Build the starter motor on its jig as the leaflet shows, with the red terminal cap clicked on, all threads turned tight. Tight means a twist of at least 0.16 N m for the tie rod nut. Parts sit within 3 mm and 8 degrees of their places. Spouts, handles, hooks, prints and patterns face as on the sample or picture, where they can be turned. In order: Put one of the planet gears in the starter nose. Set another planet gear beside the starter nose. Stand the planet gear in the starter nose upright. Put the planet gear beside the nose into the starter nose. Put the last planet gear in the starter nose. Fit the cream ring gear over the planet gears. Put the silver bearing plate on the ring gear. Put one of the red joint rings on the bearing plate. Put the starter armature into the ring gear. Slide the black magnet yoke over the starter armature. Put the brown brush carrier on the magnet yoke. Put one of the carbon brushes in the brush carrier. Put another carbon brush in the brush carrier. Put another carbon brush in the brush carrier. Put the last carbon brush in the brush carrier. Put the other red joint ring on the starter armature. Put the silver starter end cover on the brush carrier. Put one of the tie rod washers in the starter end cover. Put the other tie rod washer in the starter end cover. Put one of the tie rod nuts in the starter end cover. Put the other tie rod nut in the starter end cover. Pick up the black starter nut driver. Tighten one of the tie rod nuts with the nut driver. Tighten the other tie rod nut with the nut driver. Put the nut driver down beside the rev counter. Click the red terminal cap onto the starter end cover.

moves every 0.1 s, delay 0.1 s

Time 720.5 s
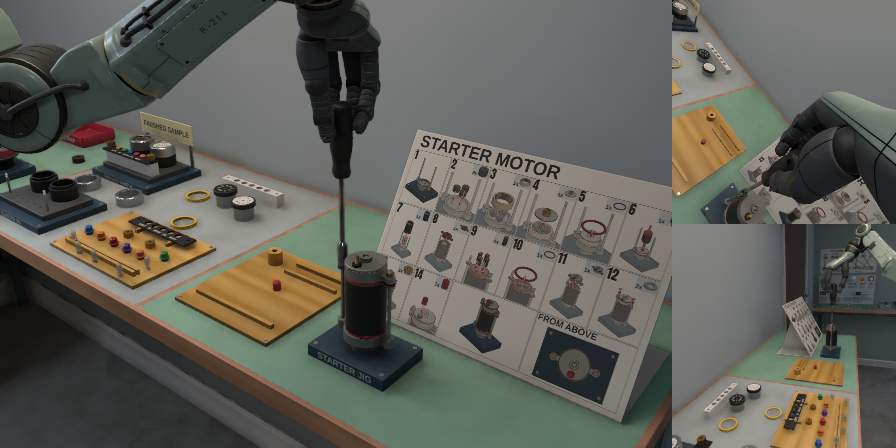C525 R497567453500600500531500595023t518543649i527581650m505589650r484563644e419552430

Rt502514497i500495501m500493500
Rt503519494i500495500m501492499
Rt503522493i500495500m501492499
Rt502521492i500493499
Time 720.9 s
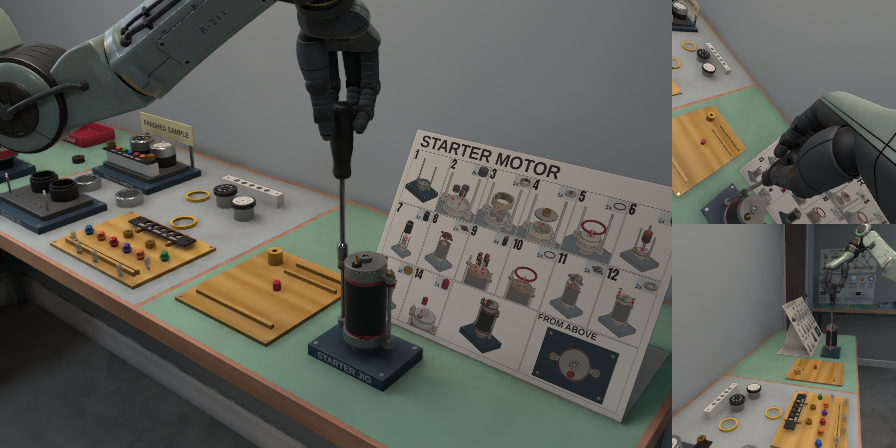C525 R497567453500600500531500595017t520548648i528579651m505589651r484563644e419552430

Rt501521492m501491498
Rt500520492m501490498
R500500500t499519492
hold
hold
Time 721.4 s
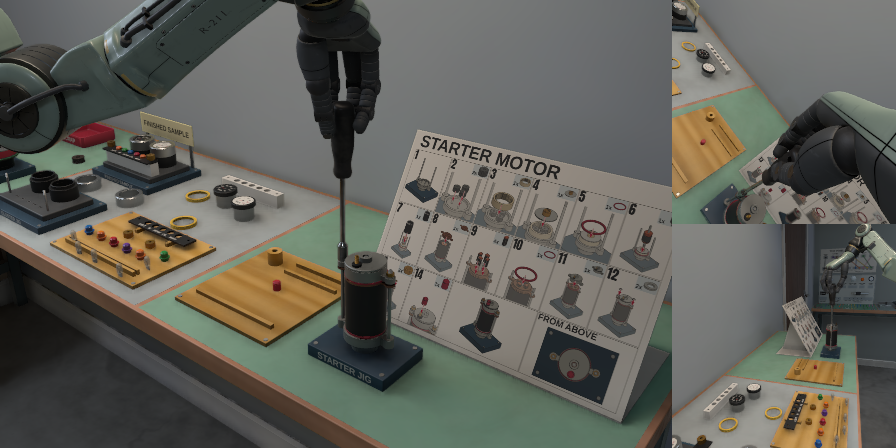C525 R497567453500600500531500595014t520552648i528578652m505591652r484563644e419552430

R500500501500510500500
R500500503500522500500
R499501505499533501500
R499501506499542501500t499503498
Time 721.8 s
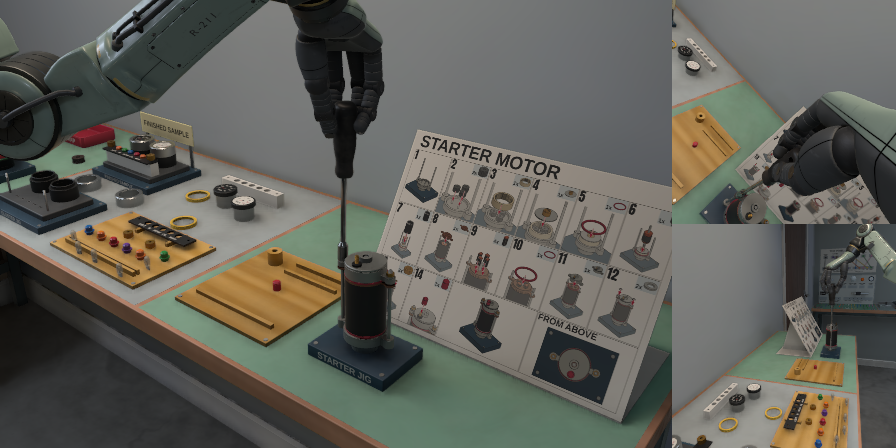C525 R497567453500600501546499589013t519552647i528577651m505591652r484564644e415555431

R501501506499545500500t501504497i500498500r501497499
R502501506499545500500t503506496r502495498
R503501505500540500500t506512495i500504501r502492497
R503500503500532499500t506517493r502490496
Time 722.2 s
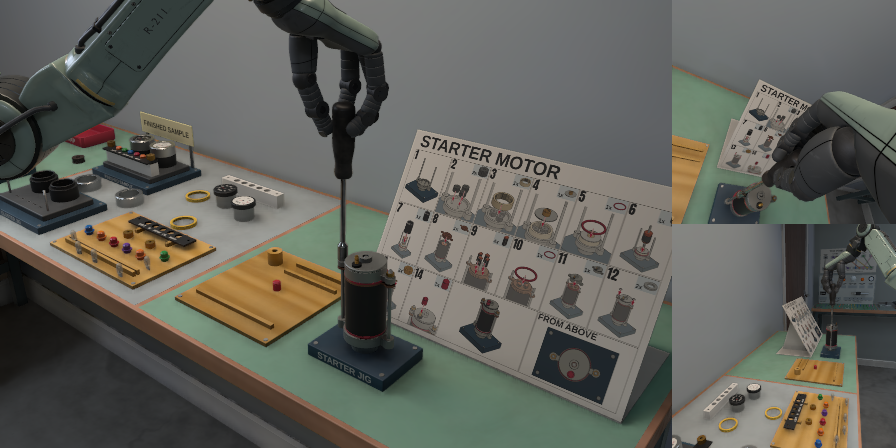C525 R497567456499600500590501544014t516547647i528572651m506587652r484566645e406563438

R502500501499521499500t505516494i500504500r501491495
R501500501499509500500
hold
hold
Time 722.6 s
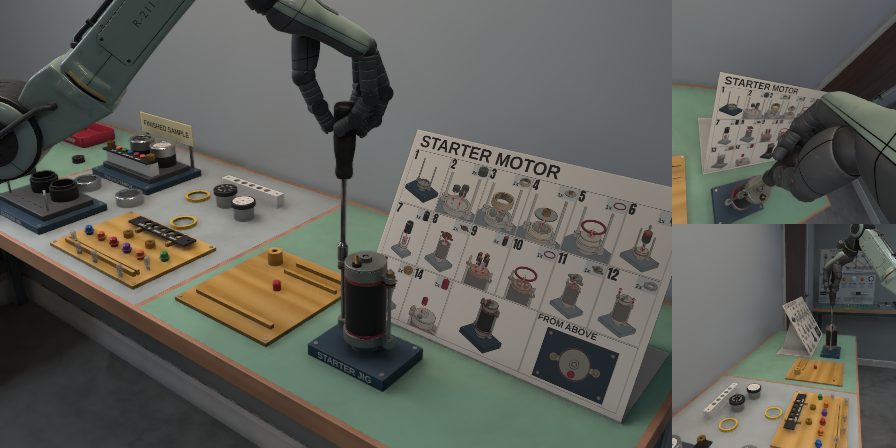C525 R498567457500600501599500513014t517549646i528575651m507589652r485559641e403565442

R500499499499502500500
R501499500500508500500
R502500501500516500500
R503500502499525500500
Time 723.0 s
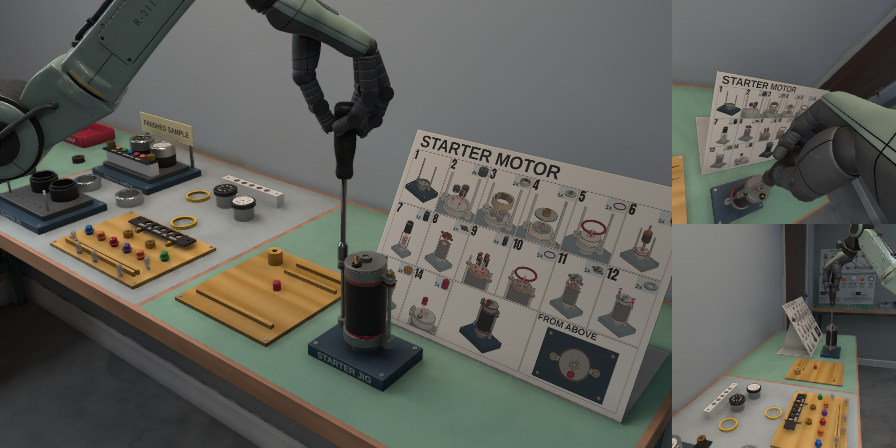C525 R498567457500600501600500509014t517549646i528575651m507589652r485559641e403565443

R503500502499531500500
R503500502499528500500r498508504
R503500501499520500500i500499500m499488497r497510505
R502500500500511500500t502510496i500497500r497510505
